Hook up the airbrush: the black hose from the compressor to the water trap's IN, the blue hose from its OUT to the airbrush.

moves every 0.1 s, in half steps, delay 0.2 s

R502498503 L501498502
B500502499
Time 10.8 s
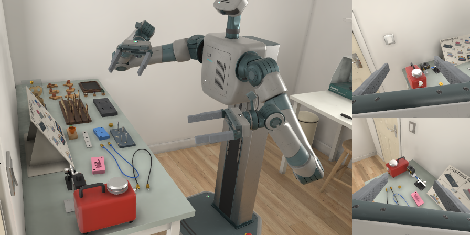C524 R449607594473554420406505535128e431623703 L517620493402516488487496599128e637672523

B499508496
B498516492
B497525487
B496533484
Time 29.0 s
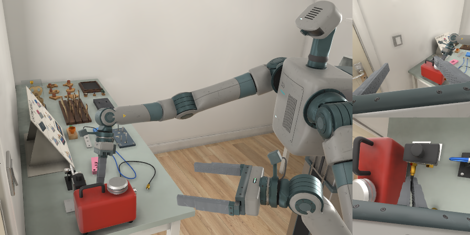C524 R437695508496589455463540583005e514635578 L511620419407516533533496594128e630672392

R476494489
R486496492
R496498498
R507500503
R508498502
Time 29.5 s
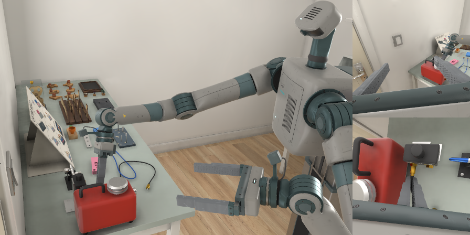C524 R437695508495589455463540584006e514636579 L511620419407516533533496594128e630672392

R508498502
hold
hold
hold
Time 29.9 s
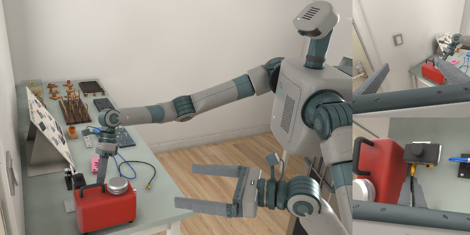C524 R437695508491588453462540583006e515641585 L510620418407516533533496594128e630672392

hold
R504496502500500500500 B500500500
hold
hold
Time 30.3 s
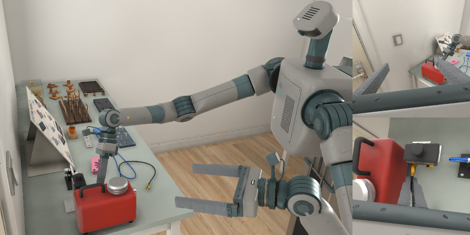C524 R437695508491588453462540583006e516641585 L510620418407516533533496594128e631672392

hold
hold
R504498502
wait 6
R504498502500500500522
hold
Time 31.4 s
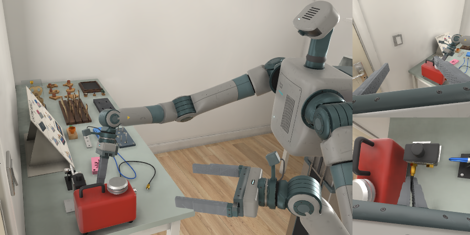C524 R437695508490588453462540583006e516641585 L510620418407516533533496594128e630672392

R501496502
hold
R501494502
R506480510500498500500
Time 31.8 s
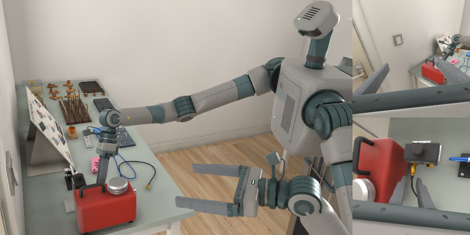C524 R437695508490588453463540584028e516641585 L510620418407516533533496594128e630672392

R513462520501496502500
R529446539502490511503
R548442557503480520500
R569456572505474527500
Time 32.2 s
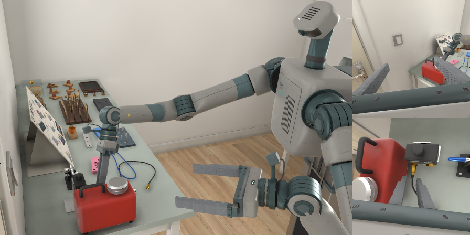C524 R438692509491588454461540583028e515640586 L510620418407516533533496594128e630672392

R585472579505468530500
R594492578501466532500
R597504576500466533500
R599512575499466532500
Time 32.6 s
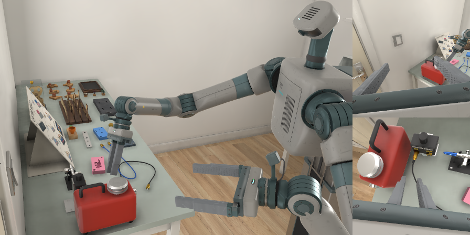C524 R448685520483587454444530577031e519645605 L510620418407516533533496594128e630672392

R598514573497464533500
R596514570494464532500e588536617
R595514568493464530500e594532613
R593516565490464530500
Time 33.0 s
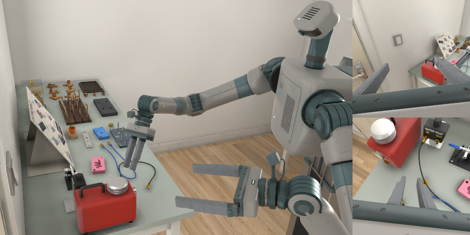C524 R464687532476583450426518565031e531652626 L510620418407516533533496594128e630672392

R590518561489464528500
R581526551490468525500
R568530537490472522500
R546534516492480514500
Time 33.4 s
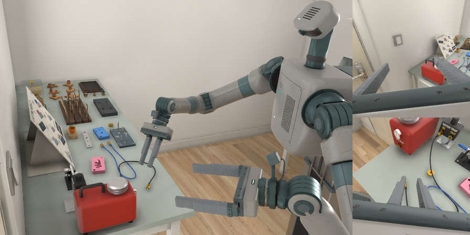C524 R479689543473576441412506548031e547657645 L510620418407516533533496594128e630672392

R523532502495488508500
R507522496
R502512496
hold
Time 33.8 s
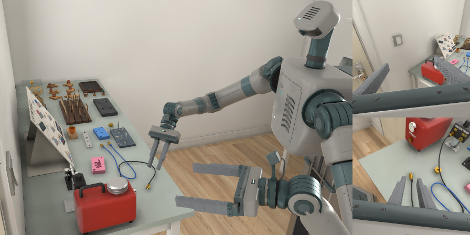C524 R486695546473571435407500538031e558659654 L510620418407516533533496594128e630672392

hold
hold
hold
R496508490500498500500
R490516480
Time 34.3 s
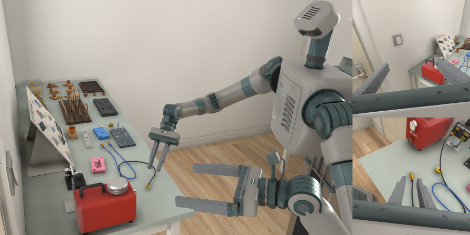C524 R486696546474571435407500538031e558659653 L510620418407516533533496594128e630672392

R485526469498496501500
R484532463498496501500
R484536463
R484536467500498500500
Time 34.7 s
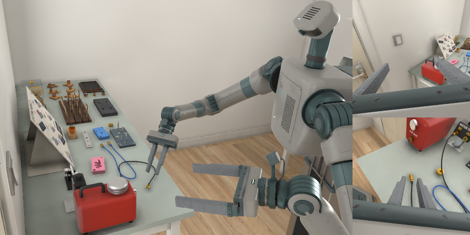C524 R484699542475571434407500536031e557661651 L510620418407516533533496594128e630672392

R487534472
R492532479
R496528486
R499524491
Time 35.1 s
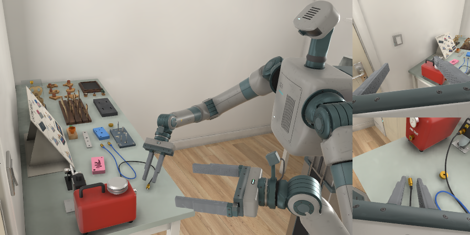C524 R481705536476571434406501535031e554664645 L510620418407516533533496594128e630672392

R500518493
R500514496
hold
hold
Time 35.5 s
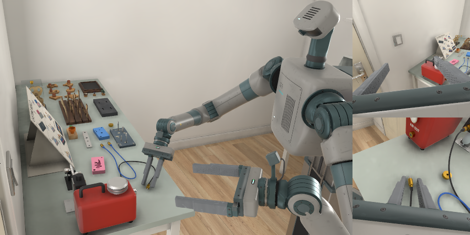C524 R481709535476571434406500535031e554666642 L510620418407516533533496594128e630672392

hold
R501500502500500500469
hold
R503500501
hold
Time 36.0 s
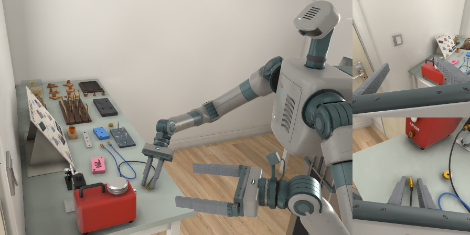C524 R480710535475571434406500535019e554667641 L510620418407516533533496594128e630672392

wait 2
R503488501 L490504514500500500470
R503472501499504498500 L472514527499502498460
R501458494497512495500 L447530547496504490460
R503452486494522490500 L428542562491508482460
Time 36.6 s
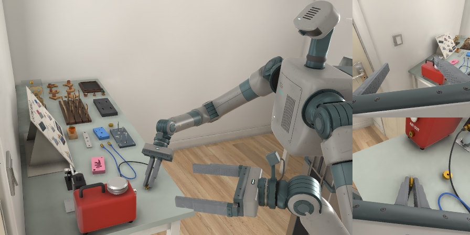C524 R481710534476571434406500535012e554667642 L510620418407516533533496594119e630672392

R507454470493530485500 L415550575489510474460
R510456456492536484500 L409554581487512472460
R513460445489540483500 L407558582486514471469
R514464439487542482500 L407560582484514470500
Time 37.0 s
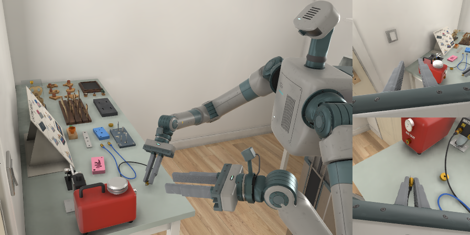C524 R481703532472570435410506544013e554667641 L499626428410525536536497593039e619669389

R515468434485542483500 L407558582484514470500
R514474432485542483500 L408558583484514470500
R514478432483542485500 L407558585484514470500e350478547
R511480432483542487500 L408556583482514471500e351480560
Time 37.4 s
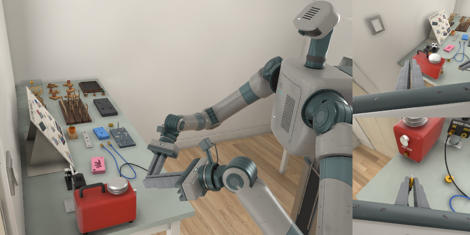C524 R483697522465570437424518562012e554673631 L483637441418542540543498590006e597663387

R510488433483542487500 L407556585482514471500
R504494434484540489500 L408556583480514472500
R498506444484536489500 L408556583480514472500
R490516457486530492500 L410554582480512472500
